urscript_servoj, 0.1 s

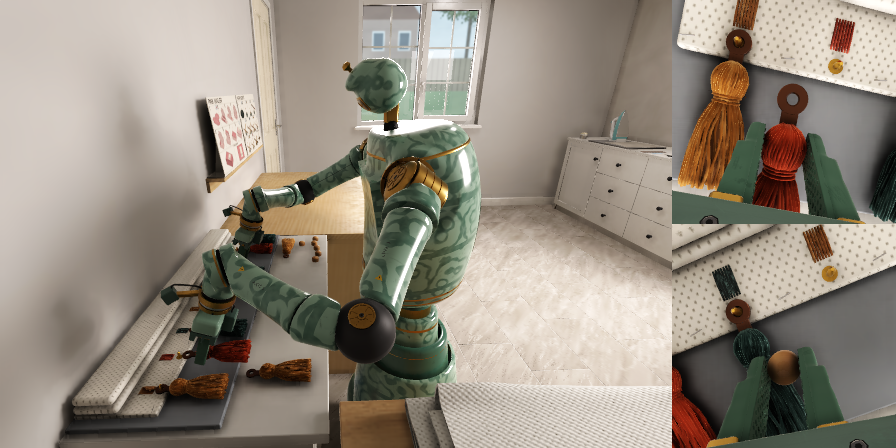R joints 67 19 -67 98 84 -124 -62, 537 -76 847, 31 -7 -95, -18 -98 1, 23. L joints 48 57 -42 108 85 -99 -113, 527 336 848, 33 -1 -95, -2 -100 0, 29. Torso joints 273. Base. Camera 272 896 1350, -4 -93 -37, -100 4 -1
servoj([1.1623, 0.3273, -1.1641, 1.7037, 1.4598, -2.1685, -1.0810]) # right
rq_move(203) # right
servoj([0.8384, 0.9932, -0.7386, 1.8838, 1.4793, -1.7354, -1.9654]) # left
rq_move(187) # left
set_torso([0.273])
set_base([0.000, 0.000, 0.0000])

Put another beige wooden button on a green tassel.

servoj([1.1757, 0.2651, -1.1375, 1.5697, 1.3662, -2.0275, -1.3640]) # right
rq_move(255) # right
servoj([0.8832, 0.9105, -0.7613, 1.8034, 1.4479, -1.7527, -1.9754]) # left
rq_move(255) # left
set_base([0.000, 0.000, 0.0001])
